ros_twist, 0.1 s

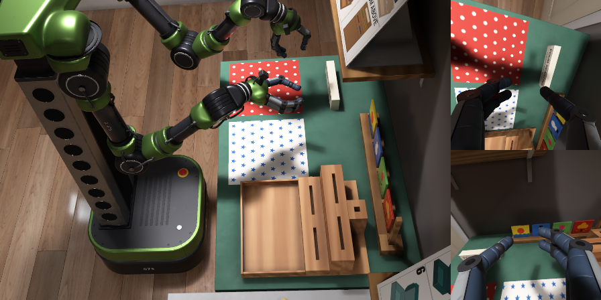R 619 -129 237, 97 0 -26, 0 -100 0, 40, tips 0 -29 145, 12 28 147, -12 28 147. L 623 91 208, 21 1 -98, 98 7 21, 45, tips 0 32 145, 12 -30 146, -12 -30 146. Base. Camera 538 -1176 1433, -8 58 -81, 100 1 -9

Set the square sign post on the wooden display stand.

right_twist: {linear: {x: 0.045, y: -0.106, z: -0.029}, angular: {x: 0.00, y: 0.00, z: 0.00}}
right_gripper: {position: 0.040}
right_thumb: {thumb_x: 0.000, thumb_y: 0.000, thumb_z: 0.000}
right_index: {index_x: 0.000, index_y: 0.000, index_z: 0.000}
right_middle: {middle_x: 0.000, middle_y: 0.000, middle_z: 0.000}
left_twist: {linear: {x: 0.094, y: 0.006, z: -0.076}, angular: {x: 0.01, y: 0.00, z: -0.05}}
left_gripper: {position: 0.045}
left_thumb: {thumb_x: 0.000, thumb_y: 0.000, thumb_z: 0.000}
left_index: {index_x: 0.000, index_y: 0.000, index_z: 0.000}
left_middle: {middle_x: 0.000, middle_y: 0.000, middle_z: 0.000}
cmd_vel: {linear: {x: 0.000, y: 0.000}, angular: {z: 0.00}}
